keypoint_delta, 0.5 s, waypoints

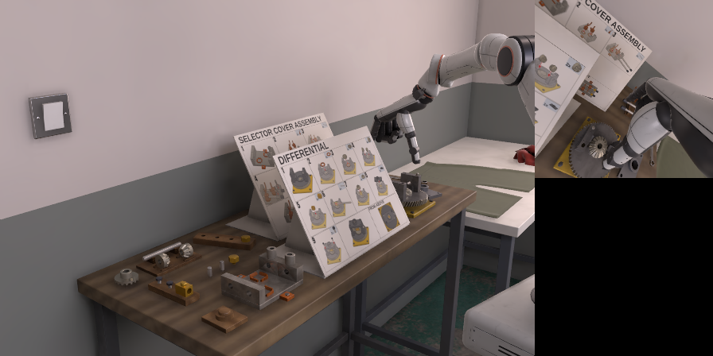R 367 438 1658, -1 100 0, -77 -1 64, 100, tips 21 -16 175, 21 149 176, 9 62 107, -14 57 94, -31 55 84. Base. Camera 1457, 0 29 96, 100 2 0

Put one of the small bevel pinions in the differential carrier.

R501463496484501516517500487t500518502i500489502m500500499r500500500l501500499
